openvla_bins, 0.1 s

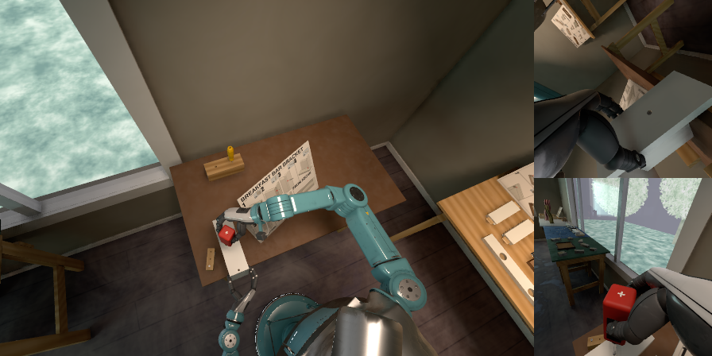R -130 187 805, -38 77 51, -84 -52 17, 35, tips 14 21 124, 21 70 125, 5 72 125. L -111 384 982, -38 -80 47, -92 30 -24, 69, tips 15 -6 125, 21 -90 125, 5 -91 125. Base. Camera 1910, 7 -45 -89

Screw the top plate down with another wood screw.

128 128 128 128 128 128 54 128 128 128 128 128 128 128 128 128 128 128 128 128 128 128 145 128 128 128 128 128 128 128 128 128 128 128 128
